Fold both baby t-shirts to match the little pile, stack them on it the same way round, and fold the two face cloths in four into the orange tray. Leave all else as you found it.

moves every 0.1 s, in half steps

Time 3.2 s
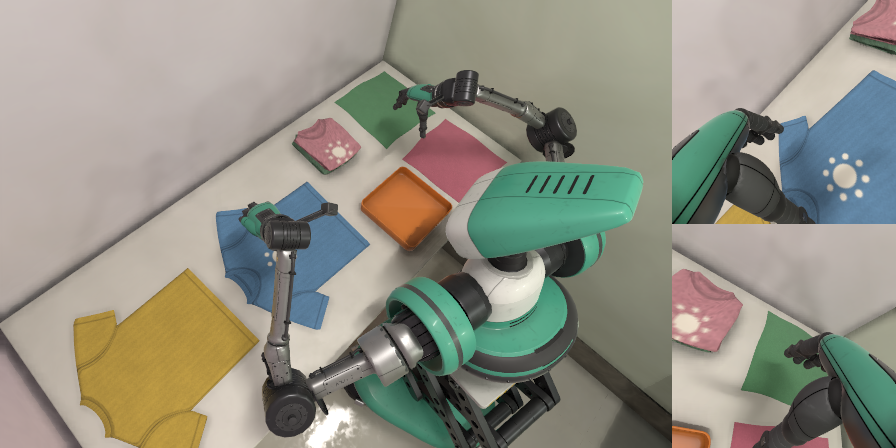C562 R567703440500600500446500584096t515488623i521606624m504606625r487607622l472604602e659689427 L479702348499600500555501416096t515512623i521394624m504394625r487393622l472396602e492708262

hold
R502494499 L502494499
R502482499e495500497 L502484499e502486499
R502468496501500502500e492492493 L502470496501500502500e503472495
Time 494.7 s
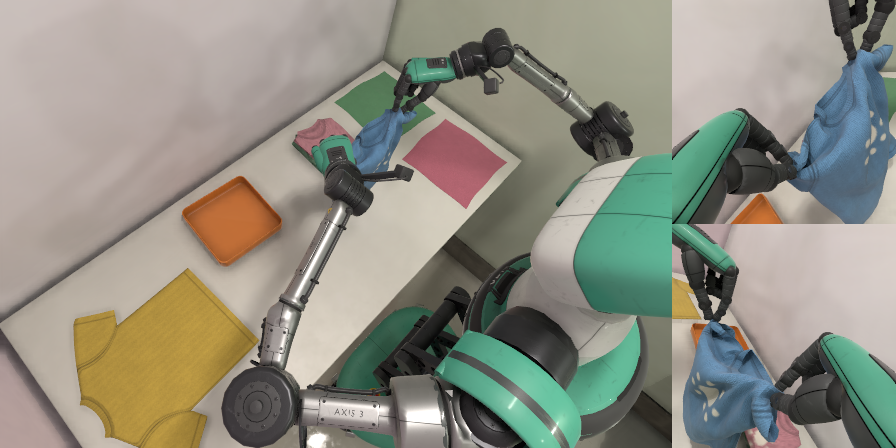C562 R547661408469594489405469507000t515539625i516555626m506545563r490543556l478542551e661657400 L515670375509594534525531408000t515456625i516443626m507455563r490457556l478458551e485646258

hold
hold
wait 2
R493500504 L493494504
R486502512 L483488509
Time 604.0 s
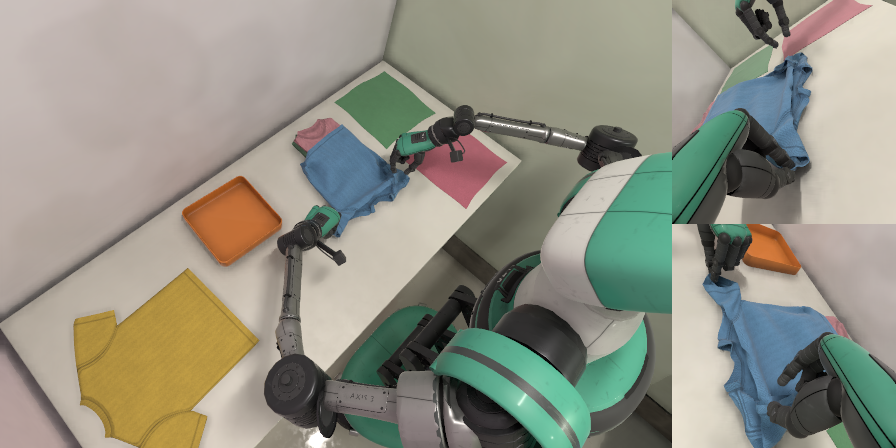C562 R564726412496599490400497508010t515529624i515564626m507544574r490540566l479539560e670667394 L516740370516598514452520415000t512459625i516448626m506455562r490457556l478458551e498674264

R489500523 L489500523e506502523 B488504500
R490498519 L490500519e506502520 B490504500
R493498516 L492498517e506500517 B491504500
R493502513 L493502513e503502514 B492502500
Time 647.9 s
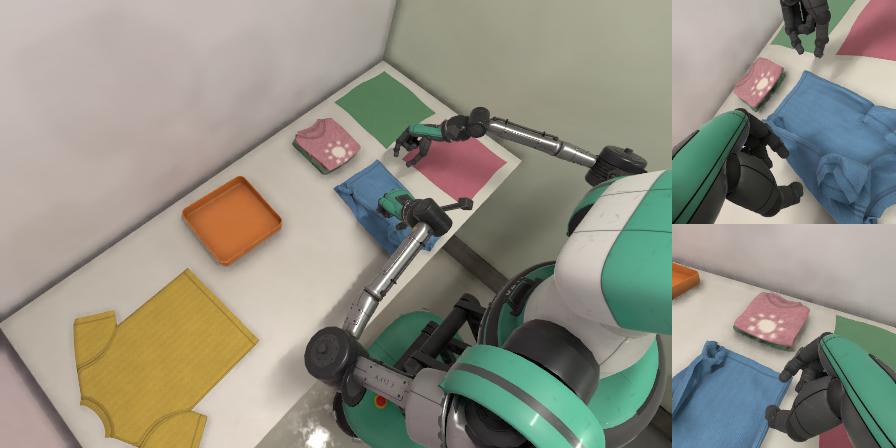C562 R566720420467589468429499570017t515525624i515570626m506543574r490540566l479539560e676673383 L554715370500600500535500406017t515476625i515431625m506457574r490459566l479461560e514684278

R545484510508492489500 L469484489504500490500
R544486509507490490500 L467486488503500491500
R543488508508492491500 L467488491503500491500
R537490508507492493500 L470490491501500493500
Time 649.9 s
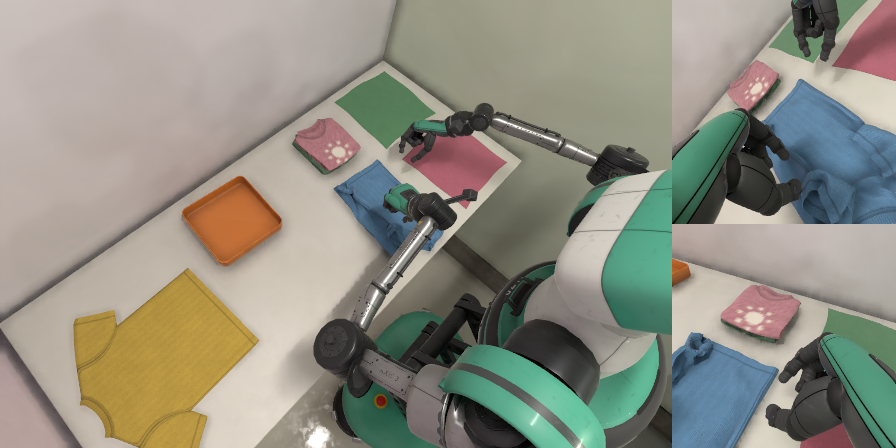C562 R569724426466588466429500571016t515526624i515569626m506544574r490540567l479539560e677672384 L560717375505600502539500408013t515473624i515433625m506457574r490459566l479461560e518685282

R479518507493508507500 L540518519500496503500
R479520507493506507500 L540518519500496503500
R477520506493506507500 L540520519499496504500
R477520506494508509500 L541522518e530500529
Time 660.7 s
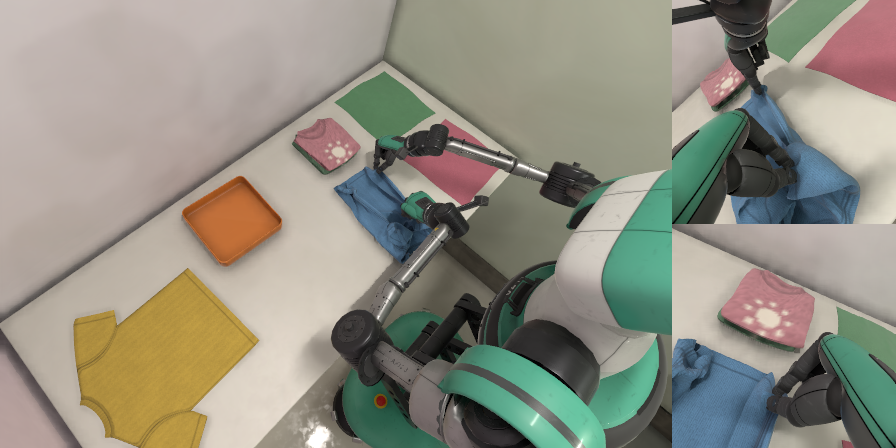C562 R549736422481597486439500579000t517535626i517549625m506545562r490543556l478542551e655687382 L574730379513599507545500411000t513460625i516446626m507455562r490457556l478458551e526689287

R483494486512500481500 L477498483505500489500
R481498485512500481500 L478500482505500489500
R480500483514500480500 L478502482507500487500
R480504483515498479500 L478504482505500486500
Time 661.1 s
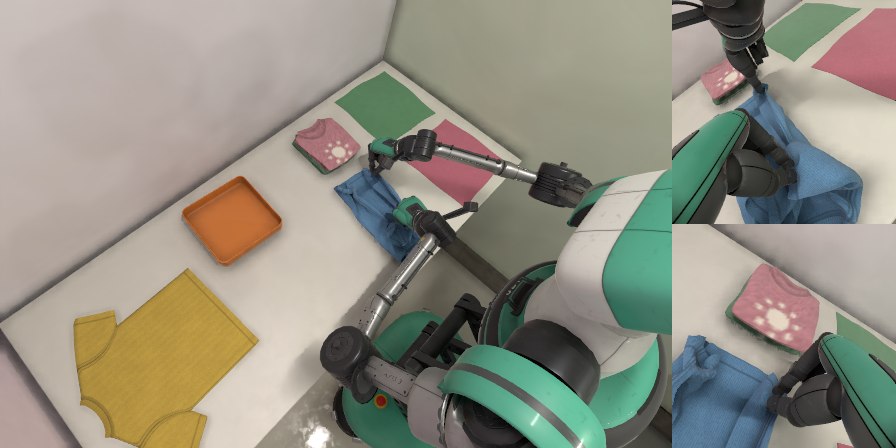C562 R546735419494600495439500579000t517535626i517549625m506545562r490543556l478542551e648688382 L570730376522597511545501411000t514460625i516446626m507455562r490457556l478458551e521690279

R481506485515500481500 L479508485505500486500
R483506489512500484500 L481508488505500489500
R487506490510500487500 L486508489504500490500
R490506493508500489500 L490506490503500491500
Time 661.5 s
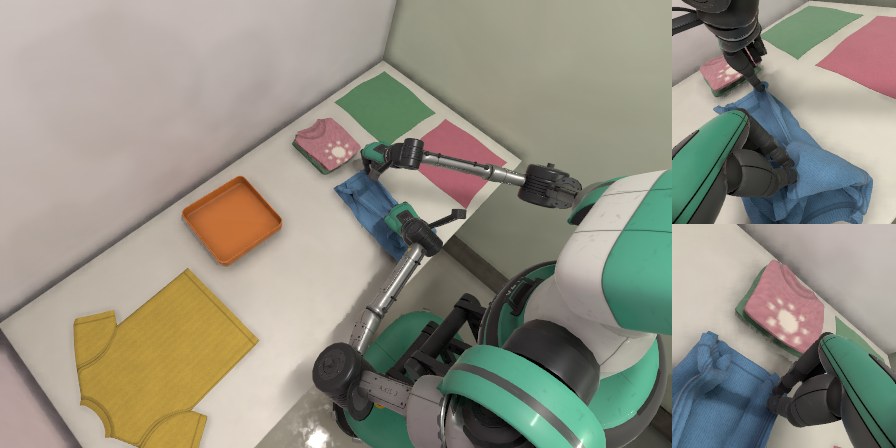C562 R543737417505600504439500579000t517535626i517549625m506545562r490543556l478542551e641689382 L567732373529594515545500411000t514460625i516447626m507455562r490457556l478458551e518691272

R496504496
hold
L500500500
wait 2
L500500500
R499500499
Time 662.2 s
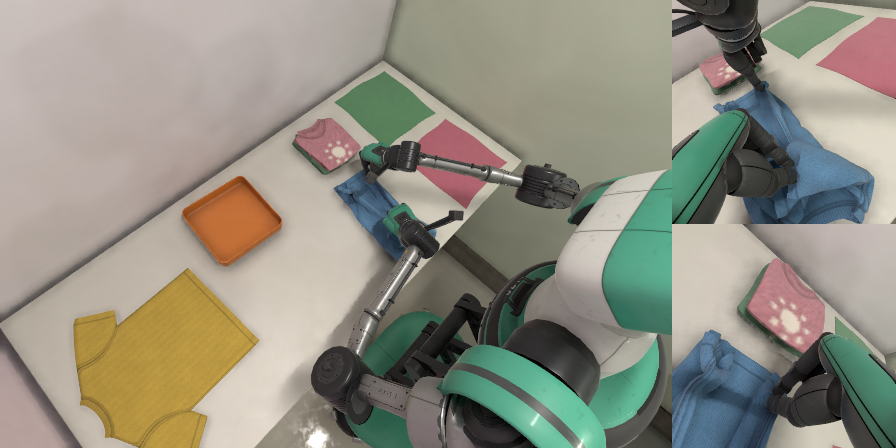C562 R543737417507600505439500579000t517535626i517549625m506545562r490543556l478542551e639689381 L566732373530594515545500411000t513460625i516447626m507455562r490457556l478458551e518691270

R499504499501500499500 L500504500501500499500
R497506497 L499508499
R497508497503500497500 L497510497501500499500
R496508496501500496500 L497510497501500499500
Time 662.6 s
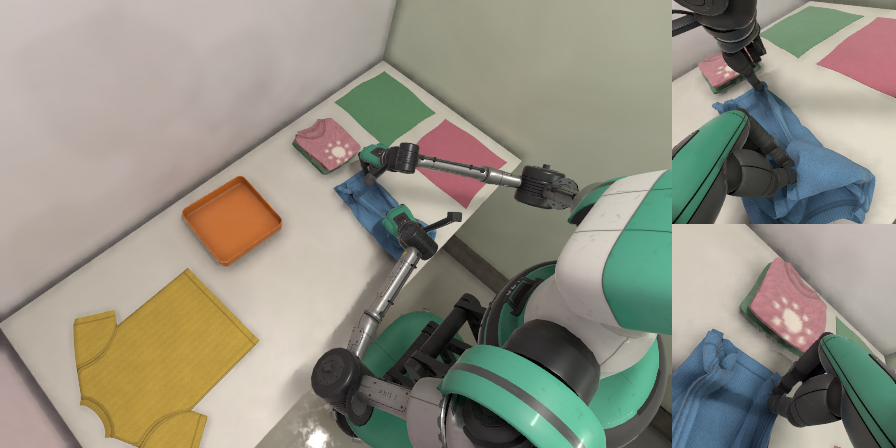C562 R542738417508600506439500579000t517535626i517549625m506545562r490543556l478542551e639690381 L566734373531594516545500411000t514460625i516447626m507455562r490457556l478458551e518691269

R496508496501500496500 L497510497
R496508496503500497500 L499510499501500499500
R497510497503500497500 L499510499501500496500
R497508497503500497500 L496510499
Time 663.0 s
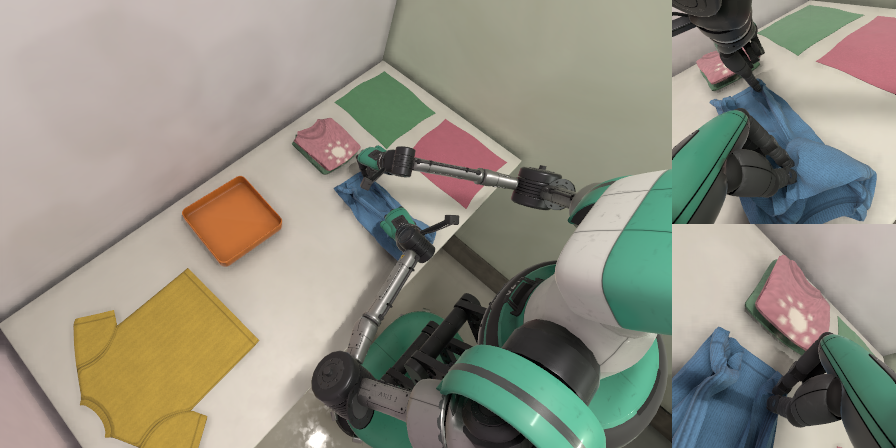C562 R541740416510599508439500579000t517535626i517549625m506545562r490543556l478542551e637690380 L566736373533593516545500410000t514460625i516447626m507455562r490457556l478458551e518692268

hold
R499502499
hold
hold
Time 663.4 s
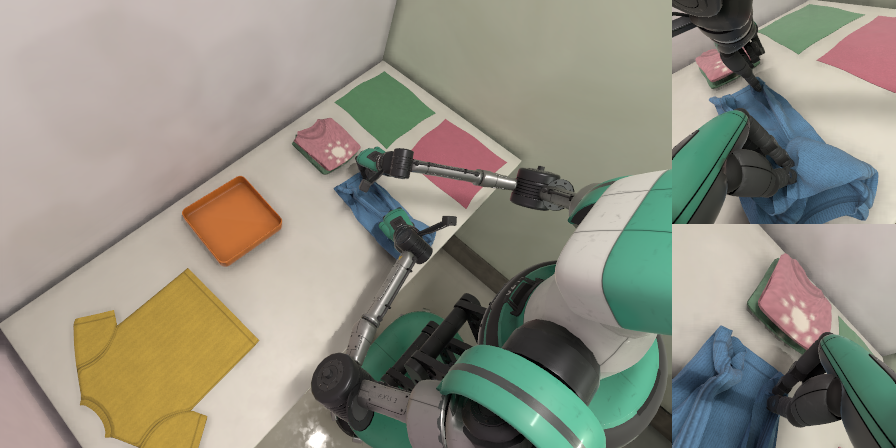C562 R541741416511599509439500579000t517535626i517549625m506545562r490543556l478542551e636690380 L565737373533593517545500410000t514460625i516447626m507455562r490457556l478458551e518692268

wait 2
Lt505465483r500499500
Rt499514495i501494497m500500503r500499502l500499501 Lt504476490i504523489m500501503r500501502l500501501
Rt499499498i499510501m500498507r500497506l501498505 Lt502499497i500499499m500502507r500501504l501501503
R500498500t498489499i498520502m500499507r500497509 Lt502515499i499486499m499500508r500502508l501503506
Rt498486499i498521500m500500506 Lt501519499i498482499m499500509r500501505l501502507
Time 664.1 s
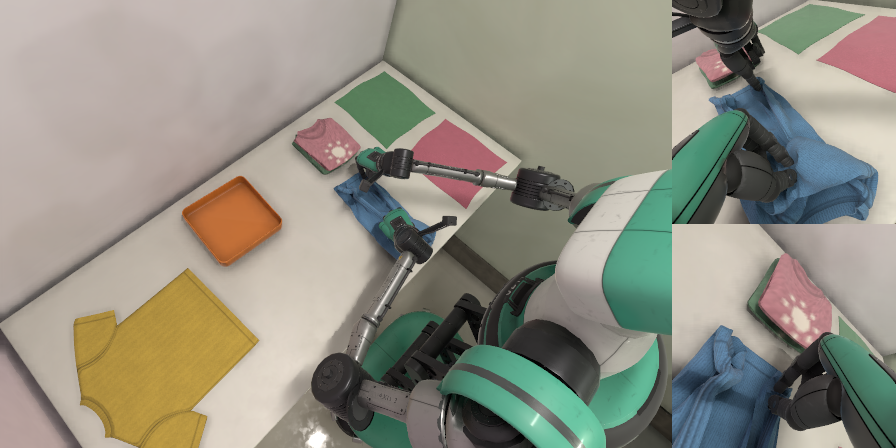C562 R541741416511599508439500579001t516534624i516557626m506543568r490540561l478540555e636690380 L565737373533593517545500411000t515462624i516444626m507456568r490459560l478460554e518692268

Rm500501504l500500502 Lt501519500i498481499m500500503
Ri499506499m500501503r500500502l500500502 Lt500508500i499492500m500500502r500500502
Ri500501500m500500502 Li500499500m500500501
Ri500499500m500500502r500500501l500500502 Lt500499500m500500502r500500502l500500501
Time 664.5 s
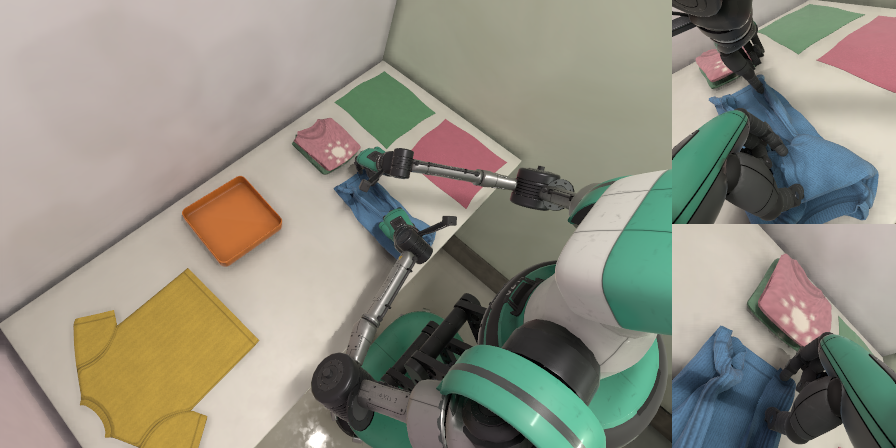C562 R541741416511599509439500579021t515522624i515572626m507544573r490540566l478540558e636690380 L565737373533593517545500410021t515478624i515428625m506456573r490459564l479461559e518692268

Li500502500r500500502
hold
Rm500500501 Lt500496500i500503500
Rt500501500l501499501 Lt500492499i501507499m500500497r500500498l501499498
Lt500492499i501507499r500500497
Lm500500497l501500497
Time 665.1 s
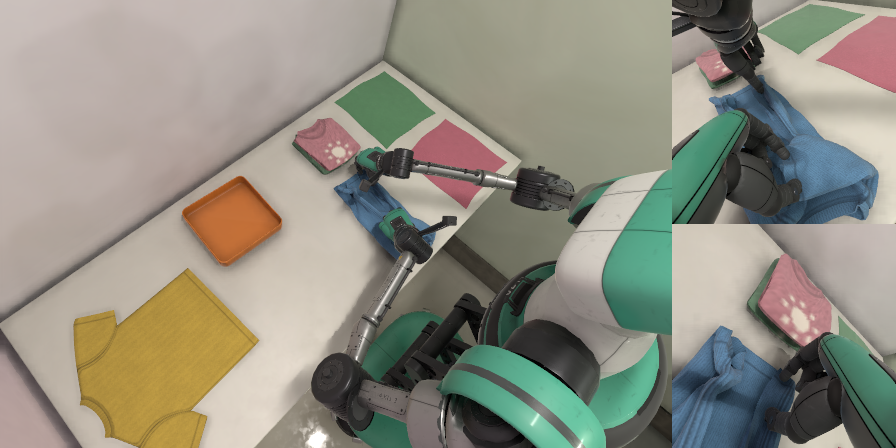C562 R541741416511599509439500579020t515523624i515571626m507544574r490540566l479539559e636690380 L565737373533593517545500410011t515472624i516434625m506456572r490459564l479460558e518692268

R500500500499496501500 L496496493t500498500i500501500m500500497r500500497l500500498
R500498500496494504500 L488490489t500501500m500500497r500500497l500500498
R501498499494492506500 L483480483i499499501r500499498e477486486
R503498500493492507500 L478472482500502500500m500500501r500499500
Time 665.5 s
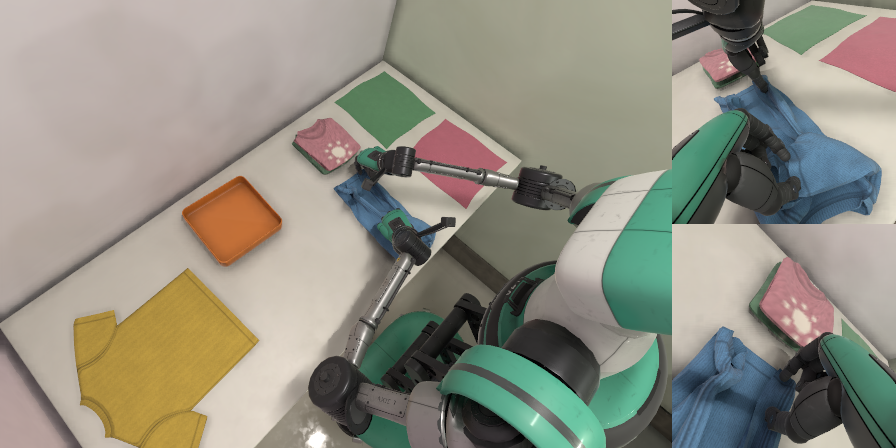C562 R541741416508599506436500577020t515523624i515571626m507544574r490540566l479539559e638690380 L563735371533593517545500411010t515471623i516435625m506456568r490459561l479460556e516691266

R501498501493490507500e520492508 L474466481500504503500t499506501i499495501m500500502r500500502l500500502
R501498501493490510500 L470460485499506504500t500506501i500495500
R504498501493488510500 L469460489499506504500m500500502r500500502
R504500501492488509500 L469464489497506503500i500498500m500500502r500500502l500500502
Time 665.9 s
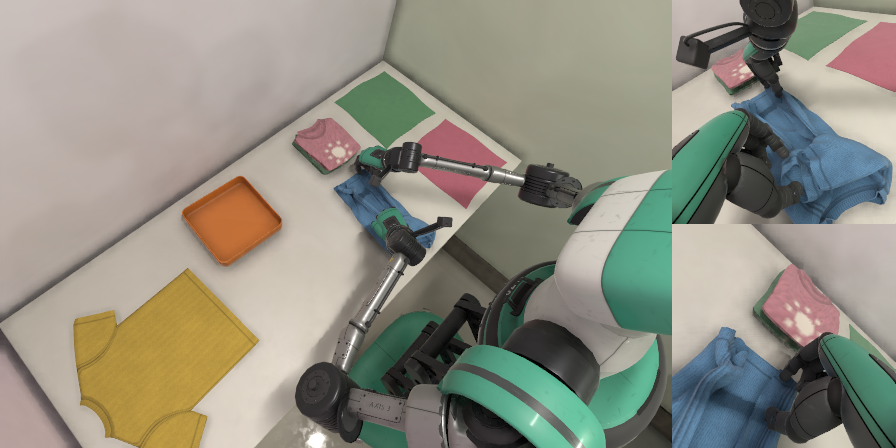C562 R541741416502600502431500572020t515523624i515571626m507544574r490540566l479539559e642689382 L558727367532594515542501409018t515476624i515430625m507456571r490459563l478460557e510686263

R503498503493488507500 L466472492499506501500m500500502r500500502
R501498501493490507500 L463480495499508501500t500501500m500500502r500500502
R503498500493490507500 L460486498499508501500m500500502
R504500501492488506500 L456486502499508501500r500501501
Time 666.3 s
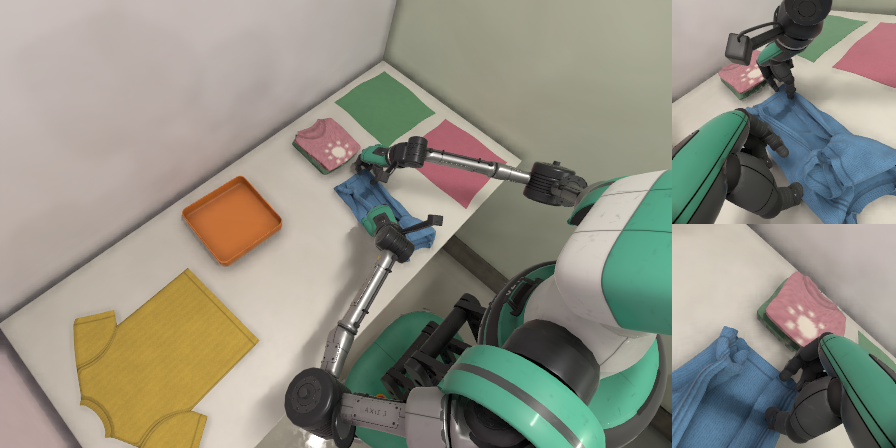C562 R542740416498600497425500566020t515523624i515571626m507544574r490540566l479539559e645688383 L550723366531594513537500407019t515477624i515429626m507457573r490459565l478460559e506682260

R503500503492488506500 L453486508499508501500
R501498504493490507500 L451488511500506503500
R501500501493490507500 L449490512500506503500
R503500500493488507500 L447492515499508501500
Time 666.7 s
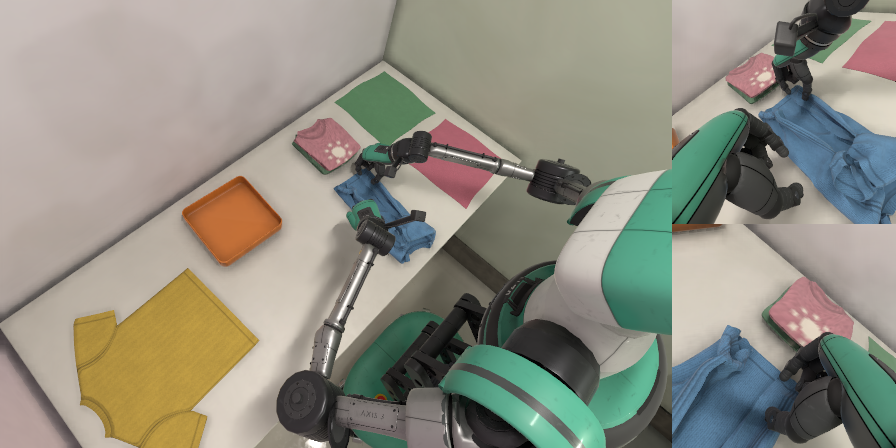C562 R542740416494599491420501560020t515523624i515571626m507544574r490540566l479539559e647687384 L540720367530595511532500405019t515477624i515429626m507457574r490460566l478460559e503677259

R501498501494490506500 L448494519500508500500
R503498503494492506500 L452496518501506501500e490480507
R501500501494492503500 L461496515501504501500
R501500501494494503500 L469496512499504501500
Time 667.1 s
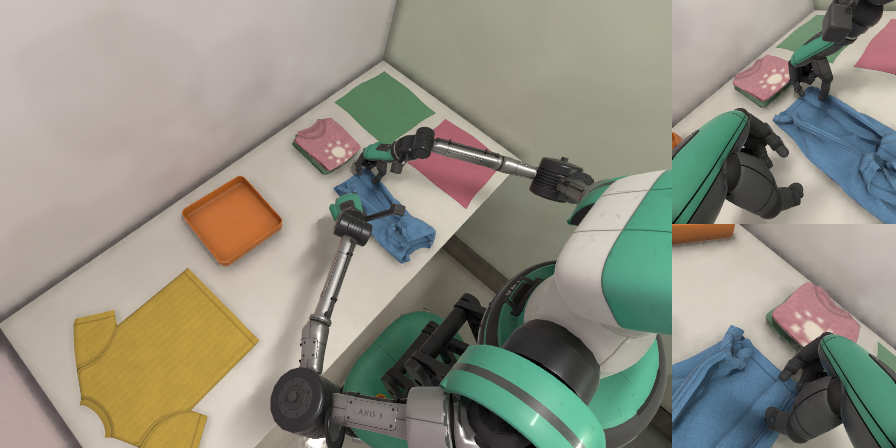C562 R542740416491599486416500555020t515523624i515571626m507544574r490540566l479539559e648686384 L530719370530595509528501404019t515477624i515429626m507457574r490460566l478460559e501673260

L483498509
hold
hold
hold
L502502507501498501500
